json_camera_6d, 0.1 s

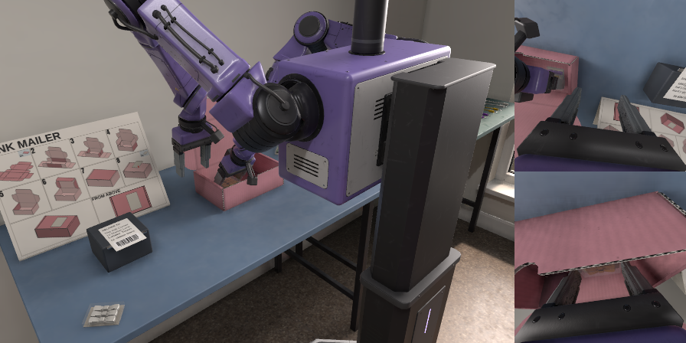R -93 26 1274, -34 54 77, -77 31 -56, 73. L -175 -13 1082, -8 82 57, -76 31 -56, 67. Base. Camera 650, -3 -89 -46
{"right": {"position": [-0.093, 0.026, 1.274], "rotation": [0.542, 0.784, -0.303, -0.766, 0.313, -0.561], "gripper": 0.073}, "left": {"position": [-0.175, -0.013, 1.082], "rotation": [0.639, 0.485, -0.597, -0.765, 0.314, -0.562], "gripper": 0.067}, "base": [0.000, 0.000, 0.000]}

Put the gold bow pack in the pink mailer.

{"right": {"position": [-0.092, 0.035, 1.280], "rotation": [0.544, 0.784, -0.299, -0.765, 0.317, -0.560], "gripper": 0.068}, "left": {"position": [-0.175, -0.013, 1.082], "rotation": [0.639, 0.485, -0.597, -0.765, 0.315, -0.562], "gripper": 0.067}, "base": [0.000, 0.000, 0.000]}
